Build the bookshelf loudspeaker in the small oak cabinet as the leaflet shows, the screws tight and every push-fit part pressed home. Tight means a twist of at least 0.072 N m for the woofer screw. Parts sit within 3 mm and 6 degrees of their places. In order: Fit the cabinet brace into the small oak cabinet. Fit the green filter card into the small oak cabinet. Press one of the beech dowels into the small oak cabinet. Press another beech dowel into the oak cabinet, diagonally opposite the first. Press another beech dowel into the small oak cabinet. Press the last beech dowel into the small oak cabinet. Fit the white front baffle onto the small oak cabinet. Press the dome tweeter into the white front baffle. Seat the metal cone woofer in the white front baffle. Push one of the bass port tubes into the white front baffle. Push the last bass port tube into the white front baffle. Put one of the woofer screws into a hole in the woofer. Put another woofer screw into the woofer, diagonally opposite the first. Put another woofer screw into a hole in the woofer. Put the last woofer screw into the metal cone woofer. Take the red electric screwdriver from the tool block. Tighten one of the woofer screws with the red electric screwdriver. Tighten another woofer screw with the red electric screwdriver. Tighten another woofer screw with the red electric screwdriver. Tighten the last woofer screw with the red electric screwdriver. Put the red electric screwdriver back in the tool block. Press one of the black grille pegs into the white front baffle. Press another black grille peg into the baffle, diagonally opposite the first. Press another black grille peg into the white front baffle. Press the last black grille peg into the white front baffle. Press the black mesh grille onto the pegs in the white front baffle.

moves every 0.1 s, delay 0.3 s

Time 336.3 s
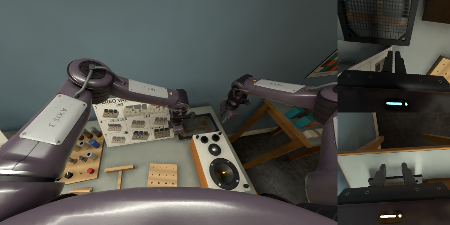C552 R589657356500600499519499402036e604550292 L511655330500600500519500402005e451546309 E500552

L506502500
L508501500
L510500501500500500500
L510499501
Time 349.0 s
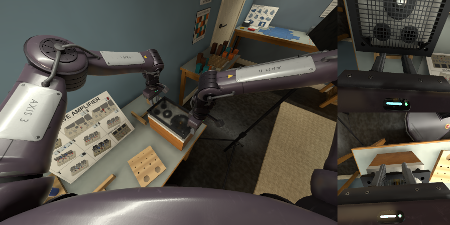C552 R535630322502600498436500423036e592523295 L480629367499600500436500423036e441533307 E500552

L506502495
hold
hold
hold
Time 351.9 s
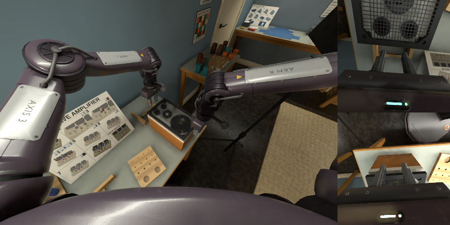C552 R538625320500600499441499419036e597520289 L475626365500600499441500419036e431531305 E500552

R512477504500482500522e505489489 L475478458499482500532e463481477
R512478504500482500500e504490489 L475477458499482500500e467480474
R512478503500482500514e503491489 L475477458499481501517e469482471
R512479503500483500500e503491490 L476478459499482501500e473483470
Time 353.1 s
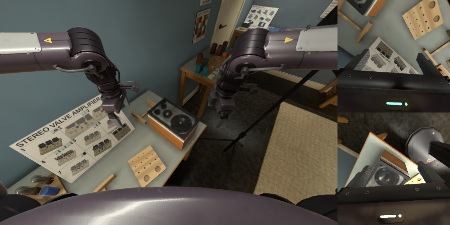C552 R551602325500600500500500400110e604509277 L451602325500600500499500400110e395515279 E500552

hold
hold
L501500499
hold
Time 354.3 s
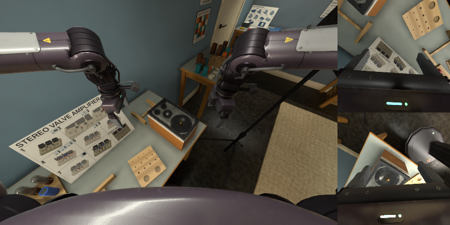C552 R551602325500600499500499400110e604509277 L451602325500600500500500400110e395515279 E500552

hold
hold
hold
hold
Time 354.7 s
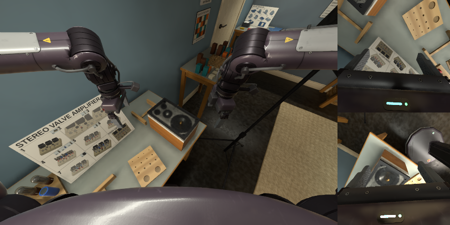C552 R551602325500600499500499400110e604509277 L451602325500600500500500400110e395515278 E500552

done
